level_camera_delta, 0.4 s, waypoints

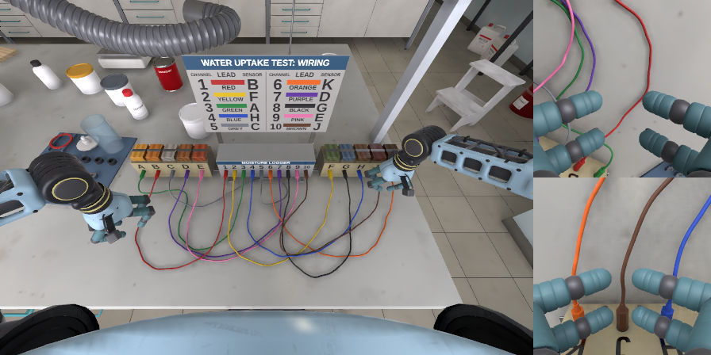R 374 591 361, 0 100 6, -100 0 0, 14, tips 19 -15 109, 19 15 109, -19 16 110, -19 -15 109. L -337 512 195, 0 100 0, -82 0 -57, 28, tips 19 22 109, 19 -22 109, -19 -22 109, -19 22 109. Base. Head 0 56. Camera 643, 0 83 55, 100 0 0

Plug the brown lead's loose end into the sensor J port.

R514464415497520501515t500493500i500508500m500507500r500493500 L500500499500500500500t500500500i500500500m500500500r500500500
